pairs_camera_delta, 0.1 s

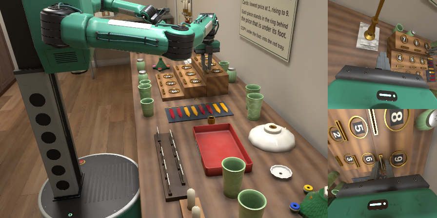R 200 -198 1297, 6 89 46, 99 -11 9, 18. L 64 -407 1595, 74 66 15, 3 19 -98, 0. Base. Camera 1313, -6 -89 -46

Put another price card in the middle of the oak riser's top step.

R: position x=-1 y=-12 z=-7 | L: position x=+0 y=+0 z=+0 grip=+1 | base forward=+0 left=+0 turn_left=+0.0
